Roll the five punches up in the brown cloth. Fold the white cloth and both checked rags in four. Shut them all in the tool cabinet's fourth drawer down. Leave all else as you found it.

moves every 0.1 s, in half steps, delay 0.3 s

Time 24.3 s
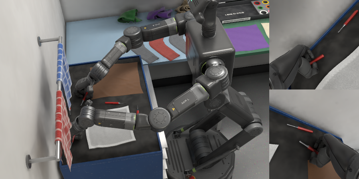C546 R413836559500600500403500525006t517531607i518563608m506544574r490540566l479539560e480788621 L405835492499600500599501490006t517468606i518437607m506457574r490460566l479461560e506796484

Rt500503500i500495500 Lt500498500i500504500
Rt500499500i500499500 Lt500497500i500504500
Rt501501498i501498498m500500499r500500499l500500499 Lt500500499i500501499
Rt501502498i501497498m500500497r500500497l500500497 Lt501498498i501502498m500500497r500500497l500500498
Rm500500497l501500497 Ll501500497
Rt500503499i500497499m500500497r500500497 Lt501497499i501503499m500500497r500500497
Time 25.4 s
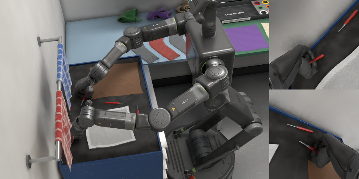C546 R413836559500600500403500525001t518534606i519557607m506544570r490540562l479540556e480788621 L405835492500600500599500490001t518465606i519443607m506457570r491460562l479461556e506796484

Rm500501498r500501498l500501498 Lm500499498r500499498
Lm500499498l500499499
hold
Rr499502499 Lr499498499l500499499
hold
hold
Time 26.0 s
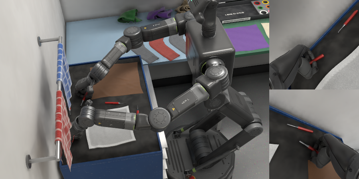C546 R413836559500600500403500525001t517534606i519557607m506545565r491541558l479541552e480788620 L405835492500600500599501490001t518465606i519443607m506456565r490459558l479460553e506796484

R502494502 L502492502
R502488502 L502486502
R502482502 L502480502
R504480503t501503499i501497499 L504480503
R503478504500500500500i501496499 L504478503
R503478504t500503499 L504478503
R502478502 L502478502
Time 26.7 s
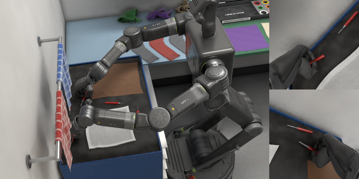C546 R413834558500600500403500525001t518535606i519556607m506545565r490543557l478541552e480788620 L405834492500600500599500490000t518465606i519444608m506456564r490458557l478459552e506795484

R502480502t500504498i500496498 L502480502
R502480502 L504480503
R502482502e501482496 L504482503
R502486502 L504486503
hold
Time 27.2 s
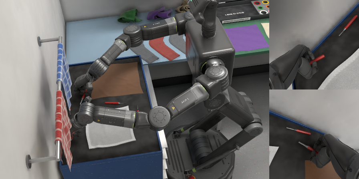C546 R413830559500600500403500525000t518535606i519556608m506545565r490543557l478541552e480785620 L405830492500600500599500490000t518465606i519444608m506456564r490458557l478459552e506793484

hold
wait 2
R509498511500498500500
R515496520500494500500
R524496533500490500500 Lt500496499i501504498
R529496540500486500500 L501496504
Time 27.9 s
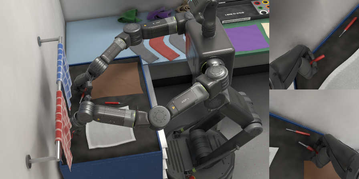C546 R413828559500600500403500525000t518535606i519556608m506545565r490543557l478541552e479783621 L405828492500600500599500490000t518465606i519444608m506456564r490458557l478459552e506792484

R532496545500484500500
R532494545500484500500
R532494545500484500500
R532496545500484500500
R532496545500484498500
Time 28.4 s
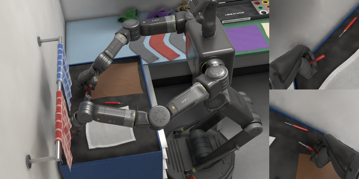C546 R418828565500600500401500516000t518535606i519556608m506545565r490543557l478541552e478784634 L405828492500600500599500490000t518465606i519444608m506456564r490458557l478459552e506792484

R532496545500486498500e506498561
R533494543500486500500
R533494543500484500500
R533496543500484500500
R532500545500484498500
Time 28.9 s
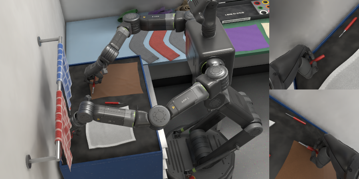C546 R425827576500600500400500503000t518535606i519556608m506545565r490543557l478541552e478785650 L405828492500600500599500490000t518465606i519444608m506456564r490458557l478459552e506792484

R531508540500486498500
R526518536500488500500
R517528522
R507532511500496500500
R504528503
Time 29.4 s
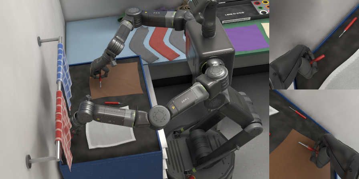C546 R433827586500600500400500490000t518535606i519556608m506545565r490543557l478541552e481786664 L405828492500600500599500490000t518465606i519444608m506456564r490458557l478459552e506792484

R502520500
hold
hold
Rt500503499i501495497
hold
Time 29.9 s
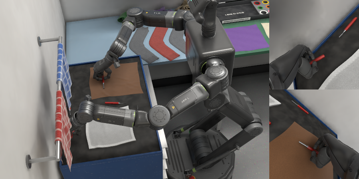C546 R434834588500600500401500487000t518535606i519556608m506545565r490543557l478541552e483790668 L405828492500600500599500490000t518465606i519444608m506456564r490458557l478459552e506792484

hold
Rt500502500i501498499
Rt500500499i500501500
Rt500499500
Rt500498500i499502500
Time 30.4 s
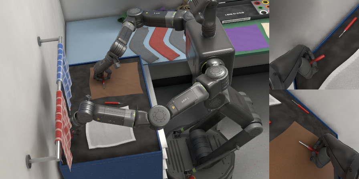C546 R435834588500600500401500487000t518535606i519556608m506545565r490543557l478541552e483790668 L405828492500600500599500490000t518465606i519444608m506456564r490458557l478459552e506792484

Rt500497500i499502500
Rt500495500i499506500m500500502r500499502l500500501
Rt500494500i499508500m500498504r500500503l500499504
Rt500497500m500499507r500498505l500499503
Rm500500506r500500504
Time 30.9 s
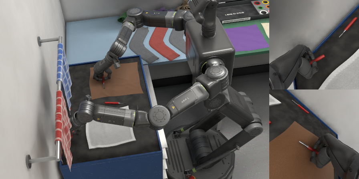C546 R435835588500600500401500487003t518533606i518558608m506545565r490543557l478541552e483790668 L405828492500600500599500490000t518465606i519444608m506456564r490458557l478459552e506792484

Rm500500505r500500503l500500502
Rr500500502
Rr500500502
Rl501500502
Rr500500501
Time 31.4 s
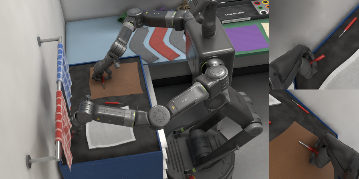C546 R435834588500600500401500487011t518528606i517566608m506544572r490541562l478540555e483790668 L405828492500600500599500490000t518465606i519444608m506456564r490458557l478459552e506792484

Rr500499501
Rl500500501
Rr500499501l500499501
hold
R502488502
R502474502
R502456500e498476500
R505446495500496500500e496468497
R508448483500486500500
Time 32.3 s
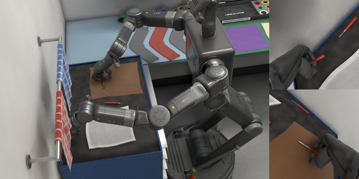C546 R434833589500600500401500487011t518528606i517566608m506543574r490540566l478539560e483790668 L405828492500600500599500490000t518465606i519444608m506456564r490458557l478459552e506792484

R512460473500474500500
R513474465498468500500
R513486461498466500500
R515496460500464500500
R515496460500462500500
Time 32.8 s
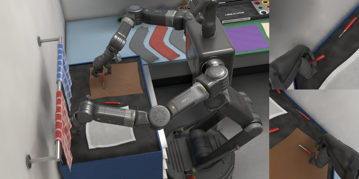C546 R436823585500600500403500476011t518528606i517566608m506543574r490540566l478539560e482784667 L405828492500600500599500490000t518465606i519444608m506456564r490458557l478459552e506792484

R515496460500464500500
R515496460498464500500
R517498460498464502500
R515498462500464502500e496500485
R515496462500464500500
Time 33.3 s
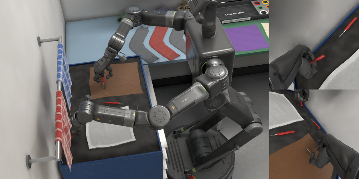C546 R438822576500600500413500451011t518528606i517566608m506543574r490540566l478539560e481784664 L405828492500600500599500490000t518465606i519444608m506456564r490458557l478459552e506792484

R515496462500464500500
R515496460498464500500 Lt500497499i501505497
R515498460498464500500
R515496462500464500500
R515496462500464500500
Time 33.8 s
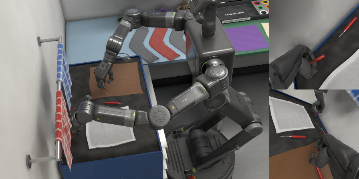C546 R442822565500600500434500425011t518528606i517566608m506543574r490540566l478539560e480785659 L405828492500600500599500490000t518465606i519444608m506456564r490458557l478459552e506792484

R515496462500464500500
R517496460498464500500
R515496462498466500500
R515498462498466502500
R515508462500464502500
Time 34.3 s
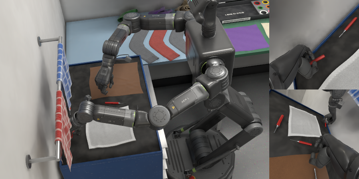C546 R445822555500600500460500408011t518528606i517566608m506543574r490540566l478539560e478786651 L405828492500600500599500490000t518465607i519444608m506456564r490458557l478459552e506792484

R515518466500466500500
R511528477500478500500e500512472
R505532491500490500500
R502530500
R501524504
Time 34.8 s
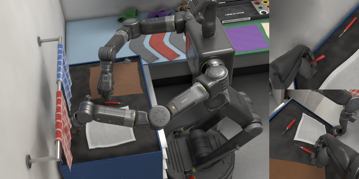C546 R448823546500600500486500401011t518528606i517566608m506543574r490540566l478539560e478789641 L405828492500600500599500490000t518465607i519444608m506456564r490458557l478459552e506792484

hold
R502504502
hold
hold
hold
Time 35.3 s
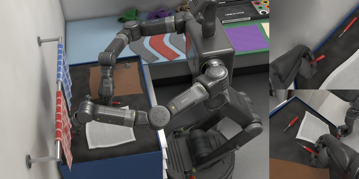C546 R449830545500600500490500401011t518528606i517566608m506543574r490540566l478539560e478792640 L405828492500600500599500490000t518465607i519444608m506456564r490458557l478459552e506792484

R502500502
R502504502
R503508504
R503510504
R503512504
R502512502
R502512502
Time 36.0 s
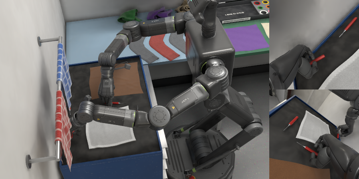C546 R449831544500600500490500401011t518528606i517566608m506543574r490540566l478539560e478792640 L405828492500600500599500490000t518465607i519444608m506456564r490458557l478459552e506792484

R502510502
R504506503
hold
R502498502
hold
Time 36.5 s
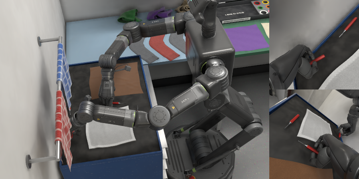C546 R449834545500600500490500401011t518528606i517566608m506543574r490540566l478539560e478794640 L405828492500600500599500490000t518465607i519444608m506456564r490458557l478459552e506792484

hold
hold
R502500502
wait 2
R502500502
R502502502
hold
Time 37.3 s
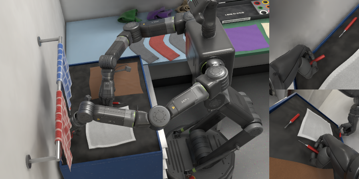C546 R449835545500600500490500401011t518528606i517566608m506543574r490540566l478539560e478795640 L405828492500600500599500490000t518465607i519444608m506456564r490458557l478459552e506792484

R504502503
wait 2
Rt500501500i500499500
Rt500505500i501495500
hold
R501500504
Ri500496501
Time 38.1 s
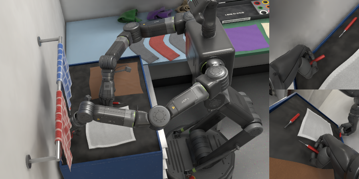C546 R449836544500600500490500401011t518528606i517565607m506543574r490540566l478539560e479795640 L405828492500600500599500490000t518465607i519444608m506456564r490458557l478459552e506792484

Rt500501500i500496501
Rt500502500i500496500
R501502504t500503500i501495500
Rt500499500i500499500
Rt500501498i500498498m500501499r500500499l501500499
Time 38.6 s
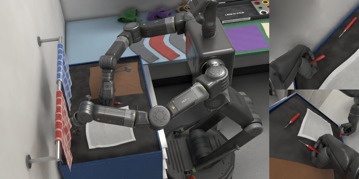C546 R449836544500600500490500401002t518533606i518559608m506543574r490540566l478539560e479795641 L405828492500600500599500490000t518465607i519444608m506456564r490458557l478459552e506792484

Rt500503498i500497498m500500497r500500497l501501497
R501500504m500500497
Rm500500497r500500497l501500497
Rm500500497r500500497l500500498
Rm500500497l500500498
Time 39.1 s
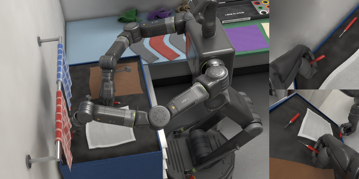C546 R449836545500600500490500401001t518534606i519557607m506543573r490540565l479539559e479795641 L405828492500600500599500490000t518465607i519444608m506456564r490458557l478459552e506792484

Rm500500497r500500497l500500498
R502500502
Ri501497499m500500497r500501498l500501498
hold
hold
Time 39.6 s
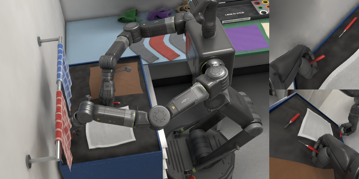C546 R449836545500600500490500401001t518535606i519557607m507543567r490540560l479540554e479795641 L405828492500600500599500490000t518465607i519444608m506456564r490458557l478459552e506792484

Rt500503499m500501499r500501499l500501499
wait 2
R502492502
R502486502
R502480502
R504480503t501503499i500497499r500501500
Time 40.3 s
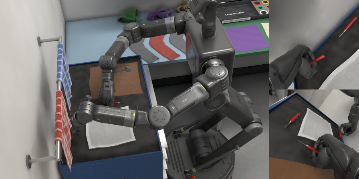C546 R449836545500600500490500401001t518535606i519557607m507544564r490542558l478541552e479795641 L405828492500600500599500490000t518465607i519444608m506456564r490458557l478459552e506792484

R504478503 L504496503
R502478502
R502478502t500504499i500496499
R502480502
R502486502
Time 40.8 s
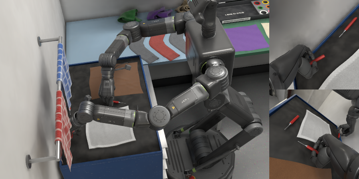C546 R449832545500600500490500401000t518535606i519556608m507544564r490542558l478541552e478793641 L405828492500600500599500490000t518465607i519444608m506456564r490458557l478459552e506792484

hold
hold
R501496510500506500500
R498496518500512500500
R494494529500522502500
R493494535500530502500
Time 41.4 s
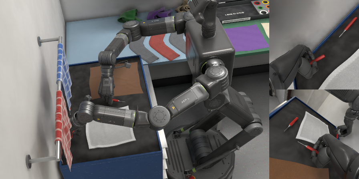C546 R449829545500600500490500401000t518535607i518556608m507544564r490542558l478541552e478792640 L405828492500600500599500490000t518465607i519444608m506456564r490458557l478459552e506792484

R493494541500534500500
R493494541500534500500
R491494541500534500500
R491494541500534500500e505488537
R491494541500534500500e505488535
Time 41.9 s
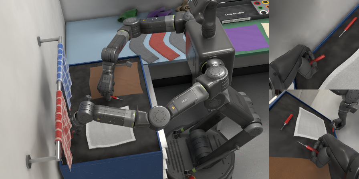C546 R447828551500600500471500404000t518535607i518556608m507544564r490542558l478541552e478791648 L405828492500600500599500490000t518465607i519444608m506456564r490458557l478459552e506792484

R493494541500534500500e506490533
R493494541500534500500e506494529
R493494541500534500500e507494527
R491494541500534500500
R493494541500534500500
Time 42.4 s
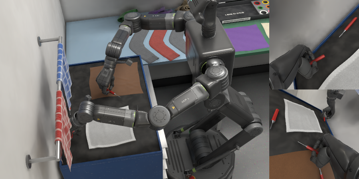C546 R445828561500600500445500416000t518535607i518556608m507544564r490542558l478541552e480789656 L405828492500600500599500490000t518465607i519444608m506456564r490458557l478459552e506792484

R491494541500534500500
R491494539500534500500
R491494539502534500500
R493494539502534500500
R493494541500534500500
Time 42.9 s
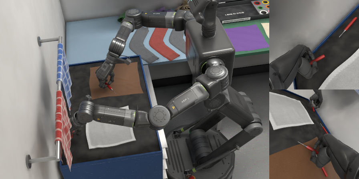C546 R442827570500600499424499435000t518535607i518556608m507544564r490542558l478541552e481787663 L405828492500600500599500490000t518465607i519444608m506456564r490458557l478459552e506792484

R493494541500534500500
R491494541500534500500
R491496539500534500500e503490510
R491502539500534500500
R493508537500532500500
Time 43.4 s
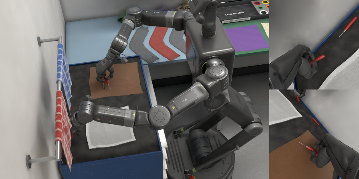C546 R440826579500600500410500457000t518535607i518556608m507544564r490542558l478541552e482787667 L405828492500600500599500490000t518465607i519444608m506456564r490458557l478459552e506792484

R496520528500522500500
R498528516500512500500
R501528506
R502520502
R502510500
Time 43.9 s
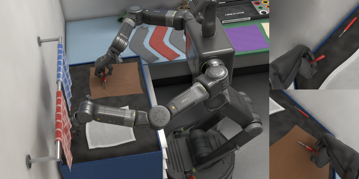C546 R437828588500600500401500485000t518535607i518556608m507544564r490542558l478541552e483787669 L405828492500600500599500490000t518465607i519444608m506456564r490458557l478459552e506792484

hold
hold
hold
Rt500502499i500498499
Rt500499500i500499500
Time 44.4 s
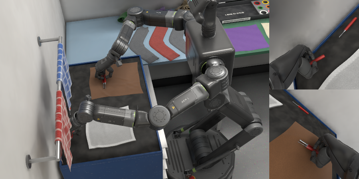C546 R437832589500600500401500487000t518535607i518556608m507544564r490542558l478541552e484789669 L405828492500600500599500490000t518465607i519444608m506456564r490458557l478459552e506792484

Ri500501500
Rt500498500i500502500
Rt500498500i500503500
Rt500495501i499506500m500500502r500499502l500499501
Rt500497500i499506499m500499506r500498503l500500503
Rm500499507r500498504l500500504
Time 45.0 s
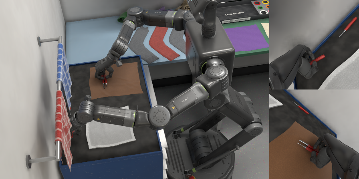C546 R437832589500600500401500487002t518534607i518558609m507544564r490542558l478541552e484789669 L405828492500600500599500490000t518465607i519444608m506456564r490458557l478459552e506792484

Rm500500506r500498503l500499503
Rm500500504r500499503l500500503
Rl500500502
Rm500500502r500501503l501499503
Ri500499500
